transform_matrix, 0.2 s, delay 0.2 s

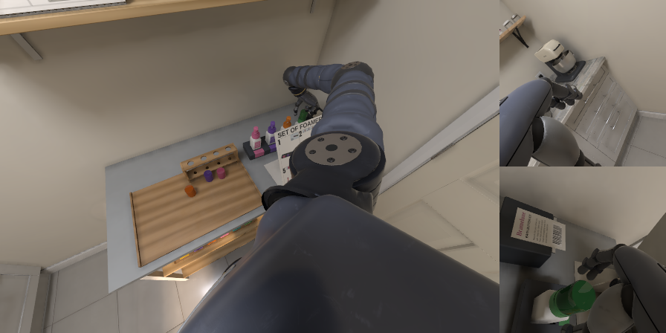R 286 -796 165, 0 0 -100, -78 -62 1, 68, tips 14 5 124, 24 88 125, 7 88 125, -10 40 65, -22 40 58. L 429 419 391, 32 11 -94, -88 -32 -34, 96, tips 15 12 123, 21 -106 124, 4 -106 125, -13 -107 122, -28 -104 102. Base. Head -54 55. Camera 92 -58 706, 34 -46 -82, -81 -59 0
right matrix: 0.621 -0.783 -0.005 0.286 -0.783 -0.621 -0.004 -0.796 0.000 0.007 -1.000 0.165; gripper: 0.068; thumb: 0.014 0.005 0.124; index: 0.024 0.088 0.125; middle: 0.007 0.088 0.125; ring: -0.010 0.040 0.065; little: -0.022 0.040 0.058
left matrix: 0.339 -0.883 0.324 0.429 -0.941 -0.319 0.114 0.419 0.002 -0.343 -0.939 0.391; gripper: 0.096; thumb: 0.015 0.012 0.123; index: 0.021 -0.106 0.124; middle: 0.004 -0.106 0.125; ring: -0.013 -0.107 0.122; little: -0.028 -0.104 0.102
base: 0.000 0.000 0.000
head: -0.942 0.961

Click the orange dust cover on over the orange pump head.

right matrix: 0.645 -0.764 -0.006 0.295 -0.764 -0.645 -0.004 -0.783 0.000 0.007 -1.000 0.223; thumb: 0.015 0.006 0.124; little: -0.022 0.039 0.059
left matrix: 0.339 -0.883 0.324 0.429 -0.941 -0.319 0.114 0.420 0.002 -0.343 -0.939 0.391
head: -0.941 0.961
